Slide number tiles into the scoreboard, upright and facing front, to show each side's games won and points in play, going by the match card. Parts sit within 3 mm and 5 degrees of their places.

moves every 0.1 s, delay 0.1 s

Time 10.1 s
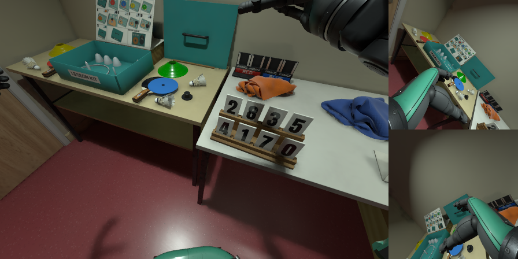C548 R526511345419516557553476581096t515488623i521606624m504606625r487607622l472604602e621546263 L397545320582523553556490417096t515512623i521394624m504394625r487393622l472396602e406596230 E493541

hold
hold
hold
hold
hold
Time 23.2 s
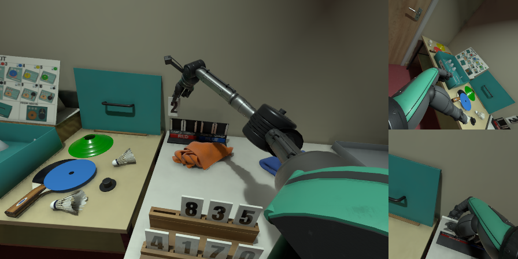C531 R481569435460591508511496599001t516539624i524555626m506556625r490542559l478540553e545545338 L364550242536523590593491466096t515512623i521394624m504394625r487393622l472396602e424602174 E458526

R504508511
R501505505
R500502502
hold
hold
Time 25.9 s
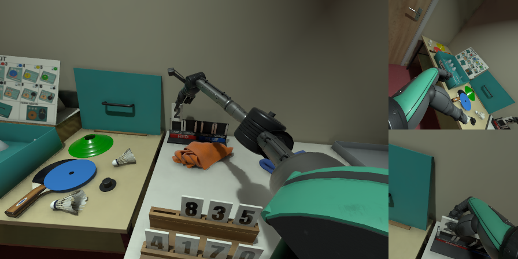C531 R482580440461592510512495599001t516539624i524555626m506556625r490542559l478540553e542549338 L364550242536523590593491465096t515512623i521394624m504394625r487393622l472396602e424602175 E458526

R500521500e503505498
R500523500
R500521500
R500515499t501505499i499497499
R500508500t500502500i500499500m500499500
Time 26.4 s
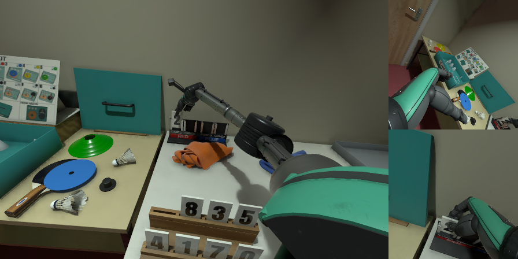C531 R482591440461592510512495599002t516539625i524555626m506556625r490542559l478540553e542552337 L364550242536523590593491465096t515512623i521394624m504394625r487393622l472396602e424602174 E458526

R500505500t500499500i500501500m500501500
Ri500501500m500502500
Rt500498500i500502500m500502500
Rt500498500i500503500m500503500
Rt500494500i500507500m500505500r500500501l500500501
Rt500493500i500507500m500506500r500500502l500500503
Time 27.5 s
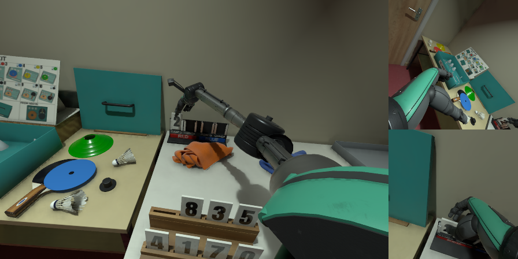C531 R482587439461592509511495599019t515530625i524564626m506564625r490542563l478540557e545550337 L364550242536523590593491465096t515512623i521394624m504394625r487393622l472396602e424602174 E458526

R510476469499496499500r500500502
R514485457498494499500l501500501
R516490451498493499500r500499501l500499501e552493487
R515491449498492499500r500499501
R514492449497492498500
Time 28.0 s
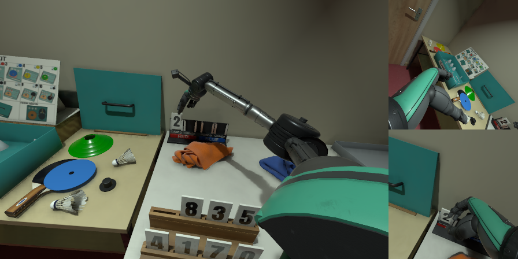C531 R488577420462592505503496600020t515530625i524564626m506564625r490541565l478540559e569547332 L364550242536523590593491465096t515512623i521394624m504394625r487393622l472396602e424602175 E458526

R514491450497493498500r500499501l501500501
R515490450497493499500
R515491450497492499500
R514490450497492499500
R513491452497493499500
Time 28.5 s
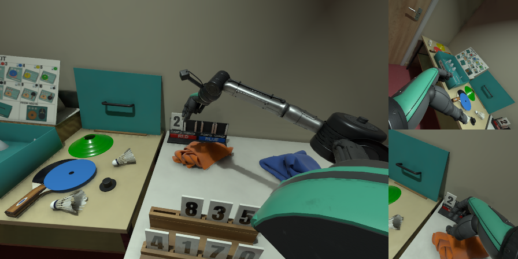C531 R496572393464593498490499600020t515529625i524564626m506564625r490540566l479539560e588539321 L364550242536523590593491465096t515512623i521394624m504394625r487393622l472396602e424602175 E458526

R512492458497494499500
R510494466497495499500
R507495476498496499500
R505497484499497499500
R502498492
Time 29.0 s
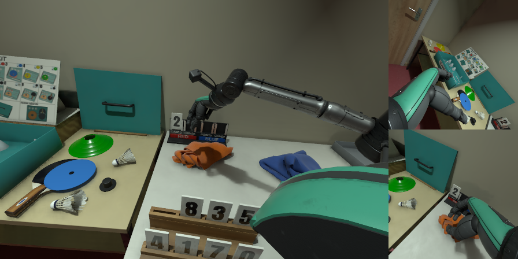C531 R502569375466594492482502598020t515529625i524564626m506564625r490540566l479539560e597532311 L364550242536523591593491465096t515512623i521394624m504394625r487393622l472396602e424602175 E458526

hold
hold
hold
R500500500 B499501499
B495504495
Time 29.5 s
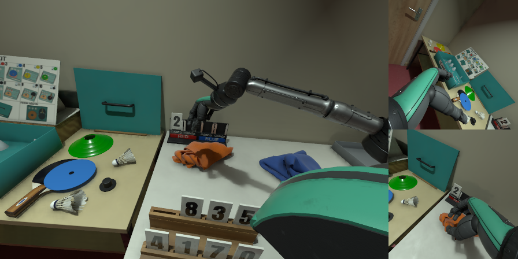C531 R502568373467594491481502598020t515529625i524564626m506564625r490540566l479539560e597532311 L364550242536523590593491465096t515512623i521394624m504394625r487393622l472396602e424602174 E458526

B488510489
B481517481
B475523474
B469527469
B465531465
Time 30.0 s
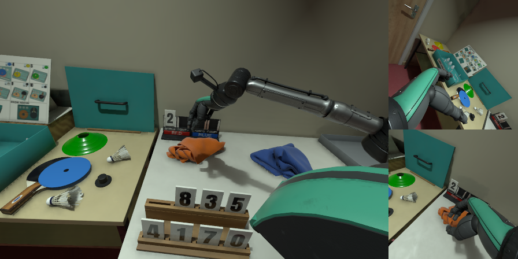C531 R502569373467594491481502598020t515530625i524564626m506564625r490540566l479539560e598532307 L364550242536523590593491465096t515512623i521394624m504394625r487393622l472396602e424602173 E458526

B462534462
B461535461
B462534461
B464533463
B467530467
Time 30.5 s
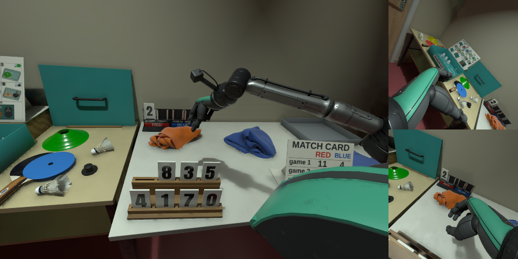C531 R502568374467594492481502598020t515529625i524564626m506564625r490540566l479539560e598532308 L364550242536523591593491465096t515512623i521394624m504394625r487393622l472396602e423602174 E458526

B471525472
B478519478
B485513485
B492507492
hold
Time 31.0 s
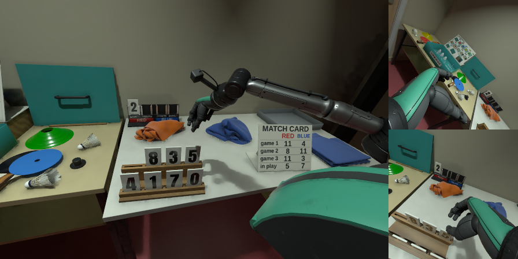C531 R502568374467594492481502598020t515529625i524564626m506564625r490540566l479539560e597532311 L364550242536523591593491465096t515512623i521394624m504394625r487393622l472396602e424602175 E458526

hold
hold
hold
hold
hold
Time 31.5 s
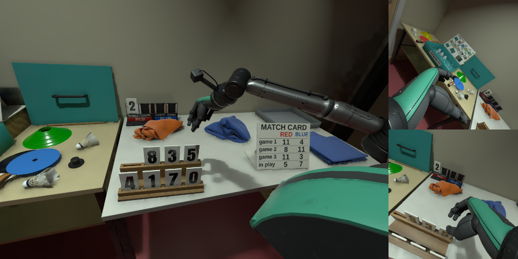C531 R502569373467594491481502598020t515529625i524564626m506564625r490540566l479539560e597532311 L364550242536523590593491465096t515512623i521394624m504394625r487393622l472396602e424602175 E458526

hold
R500506501
R501513501
R501520500
R501525500
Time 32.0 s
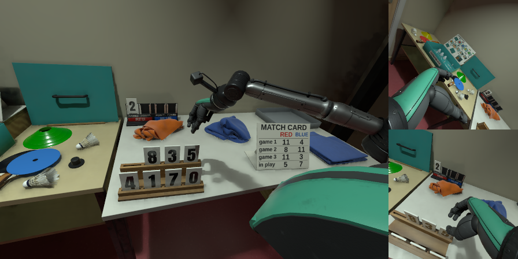C531 R502572374467594491481502598020t515530625i524564626m506564625r490540566l479539560e597531311 L364550242536523590593491465096t515512623i521394624m504394625r487393622l472396602e424602175 E458526

R501530501
R502533502499501500500
R501531501
R500525500t500504500i499495500m500497500
R500518500t500507500i499492500m500495500
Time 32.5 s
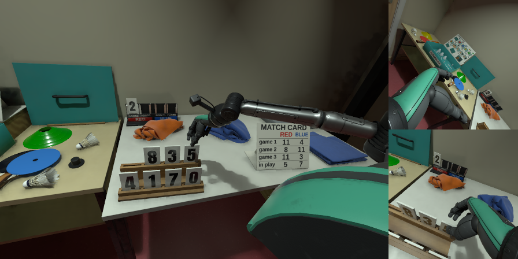C531 R502588374467594491482503598019t515530625i524564626m506564625r490540566l479539560e597532311 L364550242536523590593491465096t515512623i521394624m504394625r487393622l472396602e424602174 E458526

R501513500i500492499m500495500
R500507500t500506499i500492499m500495500
Rt500506500i500493500m500495500
Rm500495500
Rt500500499i500500499m500494500
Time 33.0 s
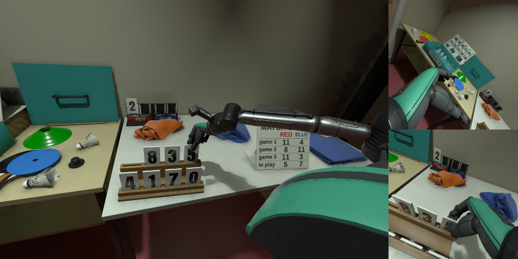C531 R503593374467594491482503598003t515537625i524554627m507556626r490540566l479539560e596532312 L364550242536523590593491465096t515512623i521394624m504394625r487393622l472396602e424602175 E458526

R500498500t500506498i499495498m500499499
R500495500t500510497i499494498m500499498r500500497l500500498
R500488500
R500483500m499498499r500500497l500500497
R500479500r500500497
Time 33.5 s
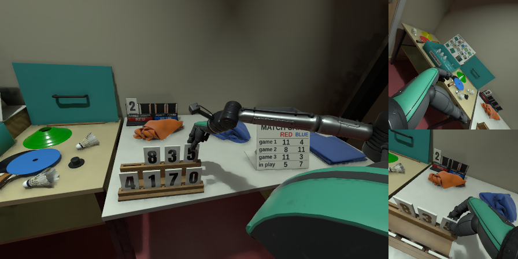C531 R503589374467594491482503598001t515538625i525553626m507555625r490540564l479539558e597532311 L364550242536523590593491465096t515512623i521394624m504394625r487393622l472396602e424602174 E458526

R500476500t501508497r500500497l501501498
R500469500m500496498l501501498
R501463500
R501457500r500501498l500500498
R500456500
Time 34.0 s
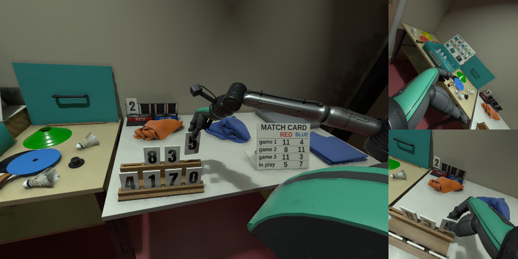C531 R503574374467594491482503598001t515538625i525552626m506555625r490540561l479540555e597531311 L364550242536523590593491465096t515512623i521394624m504394625r487393622l472396602e424602175 E458526

R500459500
R500465500
R500472500
R500480500
R500489500
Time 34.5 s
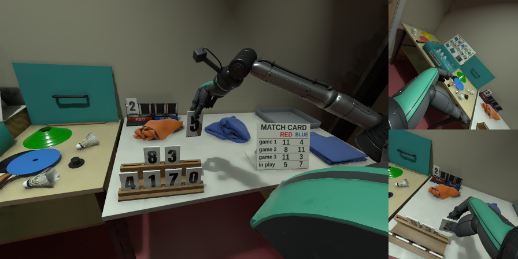C531 R503555374467594491482503598001t515538625i525552626m506555625r490541559l478540554e595532313 L364550242536523590593491465096t515512623i521394624m504394625r487393622l472396602e424602175 E458526

hold
hold
hold
Rt503509498m500497499r500501500 B502499502
B507494507
B515488514
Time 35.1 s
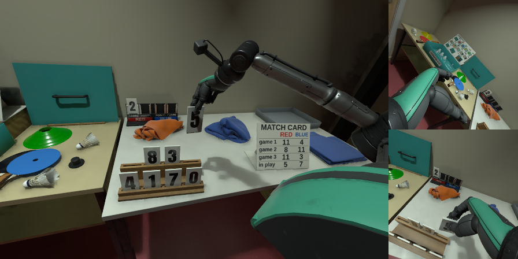C531 R503553374466594491482503598001t515538625i525552626m507555625r490541559l479540554e594533316 L364550242536523591593491465096t515512623i521394624m504394625r487393622l472396602e424602176 E458526

B523482521
B530477527
R499502503 B535473532
B539470535
B542469538
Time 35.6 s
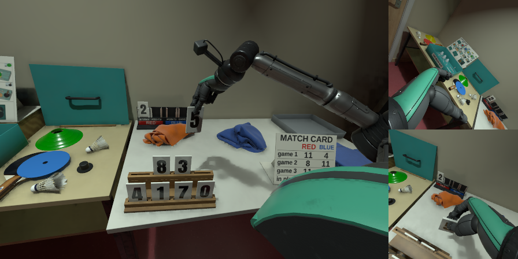C531 R503553374467594491482503598001t515538625i525552626m507555625r490542559l479540554e593532318 L364550242536523590593491465096t515512623i521394624m504394625r487393622l472396602e424602176 E458526

B542468539
B541469537
B538471534
B534475531
B527479526
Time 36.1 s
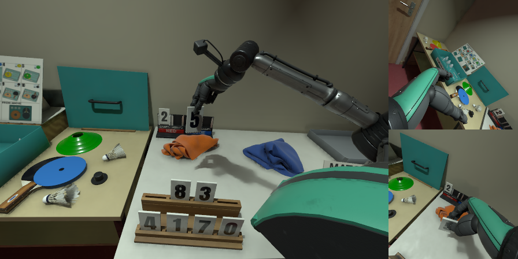C531 R503554374467594491482503598001t515538625i525552626m507555625r490542559l479540554e593532316 L364550242536523590593491465096t515512623i521394624m504394625r487393622l472396602e424602175 E458526

B520484519
B512490511
hold
hold
R500498497501500500500
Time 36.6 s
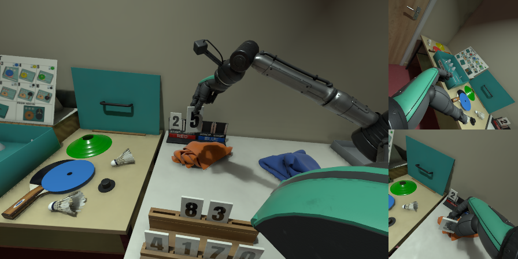C531 R503554374467594490482503598001t515538625i525552626m507555625r490542559l479540554e595532313 L364550242536523590593491465096t515512623i521394624m504394625r487393622l472396602e424602174 E458526

hold
hold
hold
hold
hold
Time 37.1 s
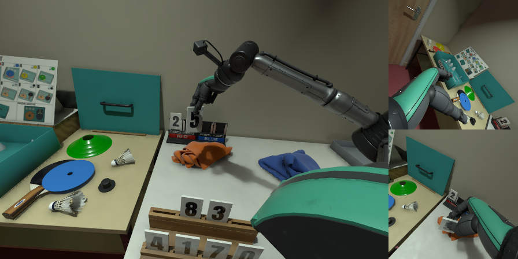C531 R503554374467594491482503598001t515538625i525552626m507555625r490542559l479540554e595532313 L364550242536523590593491465096t515512623i521394624m504394625r487393622l472396602e424602174 E458526

R500497505500501500500
R499496514500502500500
R498501525500504500500
R498508535501506500500
R498513542501507500500
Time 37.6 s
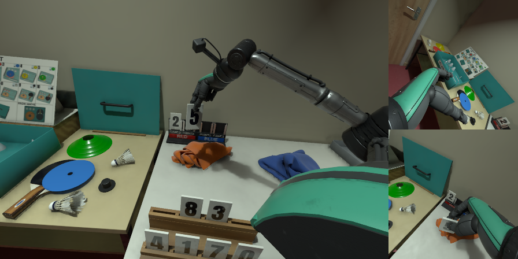C531 R502553382466594493486503599001t515538625i525552626m507555625r490542559l479540554e590536319 L364550242536523591593491465096t515512623i521394624m504394625r487393622l472396602e424602175 E458526

R498515547502508500500
R497516550502509500500
R497516550502509500500
R497516550502509500500
R497516550502509500500
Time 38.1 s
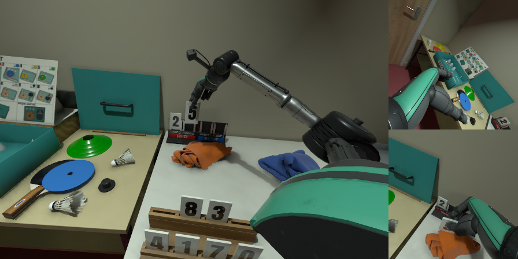C531 R501562407466594499500501600001t515538625i525552626m507555625r490542559l479540554e575545329 L364550242536523590593491466096t515512623i521394624m504394625r487393622l472396602e424602174 E458526

R497516550502509500500
R497515549502509500500
R497514544502508499500
R498513536502507499500
R499511524502505500500
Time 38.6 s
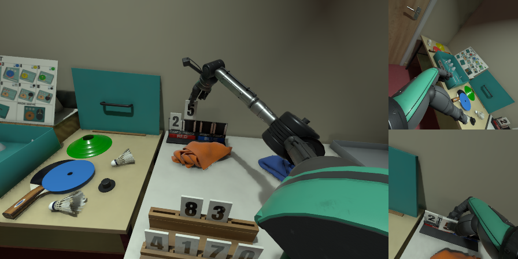C531 R499570432467594505514500599001t515538625i525552626m507555625r490542559l479540554e554548336 L364550242536523590593491466096t515512623i521394624m504394625r487393622l472396602e424602174 E458526

R500510514502503500500
R500506506
hold
R501500500
R501500500
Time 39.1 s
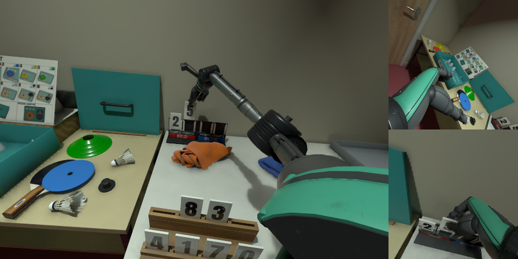C531 R499574437467594507518499598001t515538625i525552626m507555625r490542559l479540554e551549337 L364550242536523590593491465096t515512623i521394624m504394625r487393622l472396602e424602174 E458526

hold
hold
hold
R500500501500500499500
R500501501
R500503502499500499500
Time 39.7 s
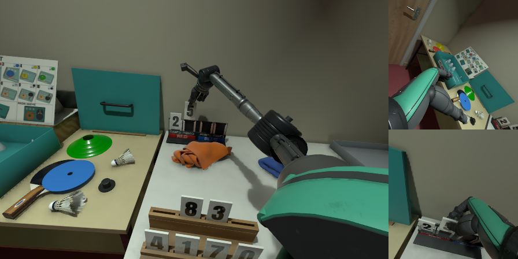C531 R499575438468594508518498598001t515538625i525552626m507555625r490542559l479540554e551549337 L364550242536523590593491465096t515512623i521394624m504394625r487393622l472396602e424602175 E458526

R500504503
R500504503
R500504503
R500505502
R500505500
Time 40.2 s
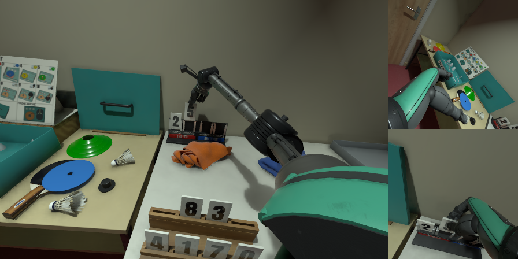C531 R499577439468595507518499598001t515538625i525552626m507555625r490542559l479540554e548549337 L364550242536523590593491465096t515512623i521394624m504394625r487393622l472396602e424602175 E458526

R500505498
R500503499
R500501499
hold
R501500500
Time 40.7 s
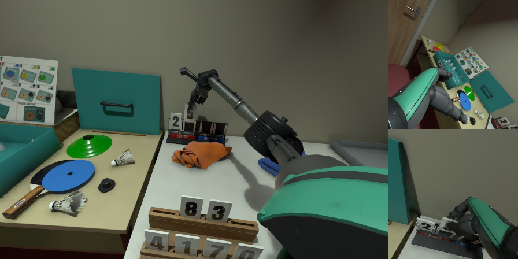C531 R499579439468595507518499598001t515538625i525552626m507555625r490542559l479540554e549550337 L364550242536523590593491465096t515512623i521394624m504394625r487393622l472396602e424602175 E458526

hold
R500501500
R500506500
R500513500e503502499
R500520500
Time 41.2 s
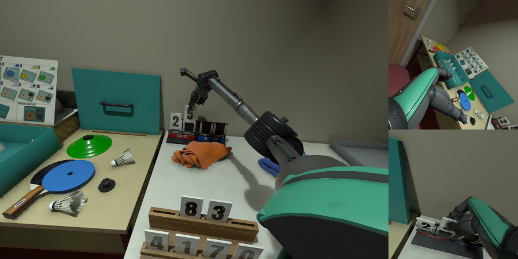C531 R499581439468595507518499598001t515538625i525552626m507555625r490542559l479540554e549550337 L364550242536523590593491465096t515512623i521394624m504394625r487393622l472396602e424602175 E458526

R501524500
R500521499
R500515499t502507498i499496499
R500508500t501502500i499499500m500499500
R500505500t500499500i500500499m500501500
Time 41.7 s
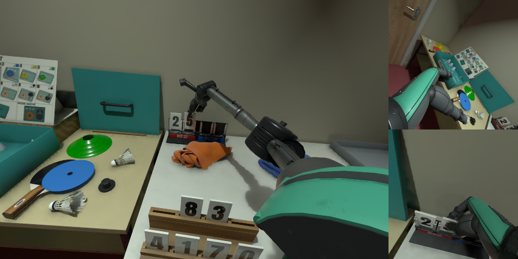C531 R499591439468595507518499598002t515538625i525553626m507555626r490542559l479540554e550554336 L364550242536523590593491465096t515512623i521394624m504394625r487393622l472396602e424602174 E458526

Rt500499500i500502500m500502500
Rt500499500m500502500
Rt500498499i501507501m500503500
Rt500495499i500505499m500505500r500500501l500500501
Rt500492499i500515499m500508500r500499503l500499502
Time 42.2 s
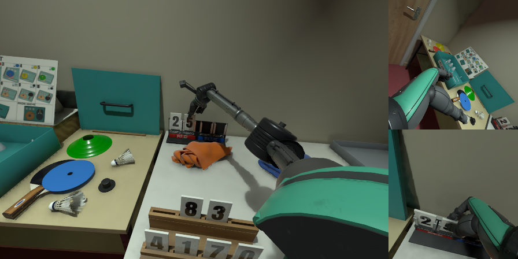C531 R499592439468595507518499598007t515534625i524553627m507558626r490542559l479540554e550554336 L364550242536523590593491465096t515512623i521394624m504394625r487393622l472396602e424602175 E458526

R500498500t500495500i499509498m500505500r500498503l501498503
R500491500t500498500i500507500r500498503l501498503
R500482499t500501500i500501500r500499503
R500472496l500500502
R499467490500499500500r500500502
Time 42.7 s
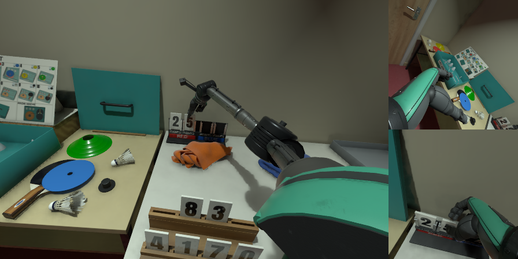C531 R499587439468595507518499598020t515529625i524564625m507564626r490539564l479538557e551552337 L364550242536523590593491465096t515512623i521394624m504394625r487393622l472396602e424602174 E458526

R497471475500497500500
R495479461500495500500r500501501l500501501
R494487453499494500500
R494492450499493500500e537493488
R493495449498493500500e534491487
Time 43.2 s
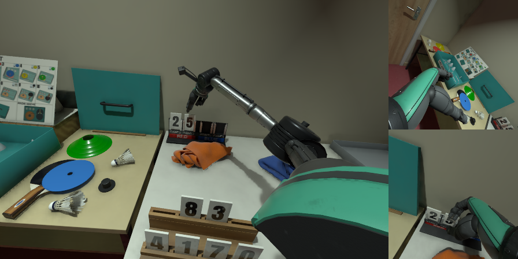C531 R496575422468595505511498599020t515530625i524564625m507564626r490540566l479539559e567550332 L364550242536523590593491465096t515512623i521394624m504394625r487393622l472396602e424602175 E458526

R493496448498493500500e530490487
R492496448498493500500e527488487
R492495449498493500500
R493495449498493500500
R493495449498493500500
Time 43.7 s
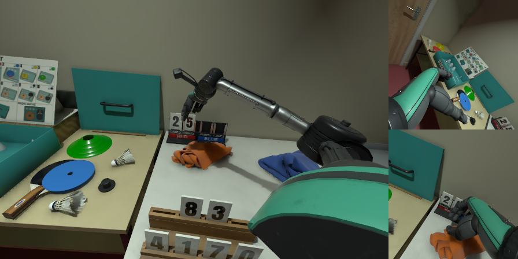C531 R493572394468595500499500600020t515530625i524564625m507564626r490540566l479539559e582544326 L364550242536523590593491465096t515512623i521394624m504394625r487393622l472396602e424602175 E458526

R492495449498493501500
R492495449498493501500
R493495449498493500500
R493495451499494500500
R494496457499494500500
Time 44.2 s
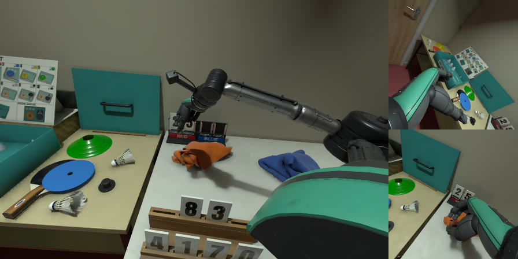C531 R489570367468594495488501599020t515530625i524564625m507564626r490540566l479539559e589537320 L364550242536523590593491465096t515512623i521394624m504394625r487393622l472396602e424602175 E458526

R495496464498495500500
R496497474498496500500
R497498483
hold
R500500498
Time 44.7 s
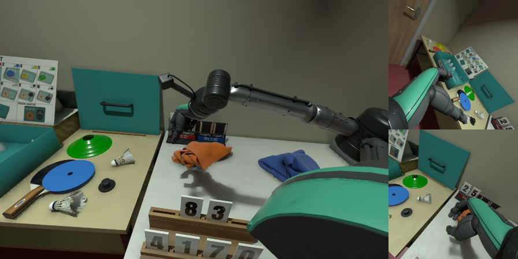C531 R487568352468594492482502598020t515530625i524564625m507564626r490540566l479539559e591536318 L364550242536523590593491465096t515512623i521394624m504394625r487393622l472396602e424602175 E458526

R500500500
hold
hold
B496503496
B488509489
B480516482
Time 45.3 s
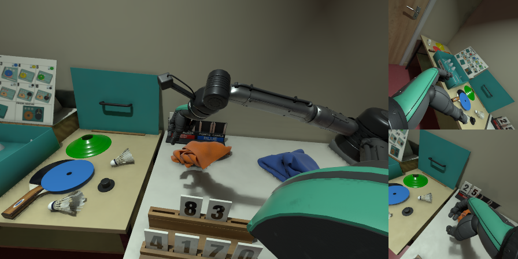C531 R487569352468594491482503598020t515530625i524564625m507564626r490540566l479539559e591536316 L365550242536523590593490465096t515512623i521394624m504394625r487393622l472396602e424602173 E458526

B474522476
B469527470
B465531466
B462533463
B460534462
